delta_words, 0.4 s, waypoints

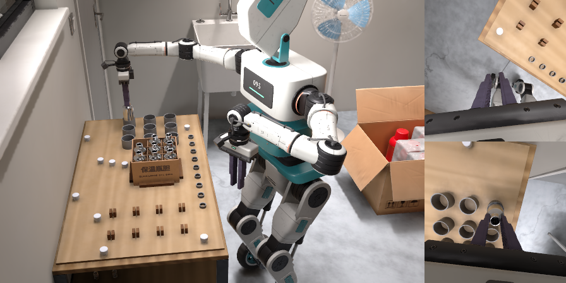R -409 1001 2037, 1 100 0, -13 0 99, 27. L 84 938 1291, 0 100 0, -75 0 67, 20. Base. Camera 1145, 0 51 86, 100 0 0

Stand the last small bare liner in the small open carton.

R right 1 up 54 near 2 tipaway 0 close 4 L right 0 B500500500
